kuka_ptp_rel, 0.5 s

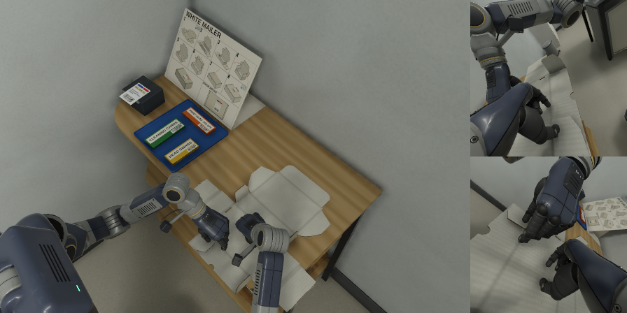R joints 22 59 -53 80 69 -82 -45, 537 -31 866, 15 -2 -99, 13 99 0, 14, tips 14 25 123, 15 65 123, 7 43 73, -10 40 65, -21 39 58. L joints 24 44 -45 100 61 -92 -28, 447 25 873, 3 -7 -100, -27 96 -8, 25, tips 15 -19 124, 15 -74 126, 6 -44 74, -10 -40 66, -21 -39 59. Torso joints 479. Base. Camera 138 -393 2019, 41 43 -80, 73 -68 0

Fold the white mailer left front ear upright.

R: PTP_REL {A1 -0.06, A2 0.03, A3 -0.01, A4 0.05, A5 -0.04, A6 0.00, A7 0.10}
R: GRIP(23.1)
L: PTP_REL {A1 3.78, A2 0.26, A3 4.63, A4 4.20, A5 5.26, A6 -2.68, A7 0.34}
L: GRIP(22.7)
